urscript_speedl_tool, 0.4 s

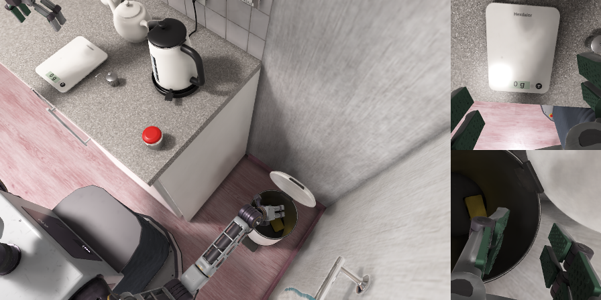R 238 1312 269, 58 77 24, 81 -58 -12, 50. L -555 643 711, 0 100 0, 95 0 -30, 112. Camera 1765, 1 92 40, 100 -1 0

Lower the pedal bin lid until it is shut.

speedl(in_tool([0.060, 0.115, -0.129, -0.02, 0.27, -0.66]), a=5) # right
rq_move(141) # right
speedl(in_tool([0.000, 0.000, 0.000, 0.00, 0.00, 0.00]), a=5) # left
rq_move(0) # left
